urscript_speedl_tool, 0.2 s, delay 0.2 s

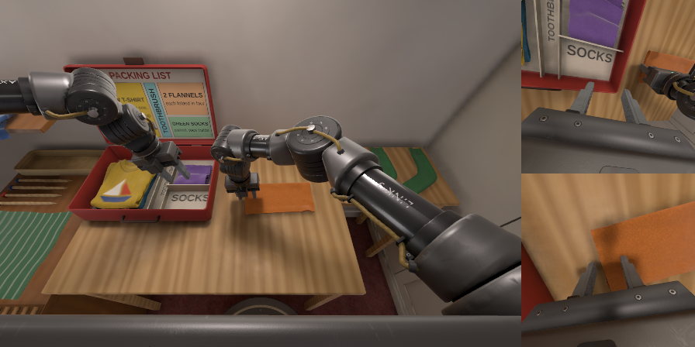R -50 658 410, 11 99 9, 99 -11 2, 44. L -251 494 377, 24 97 5, 97 -24 0, 50. Base. Head 0 52. Camera 686, 0 79 62, 100 0 0

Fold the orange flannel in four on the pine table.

speedl(in_tool([-0.001, -0.002, 0.015, 0.00, 0.00, 0.00]), a=5) # right
rq_move(154) # right
speedl(in_tool([0.000, 0.000, 0.000, 0.00, 0.00, 0.00]), a=5) # left
rq_move(139) # left
set_base([0.000, 0.000, 0.00])
set_head([0.00, 0.00])
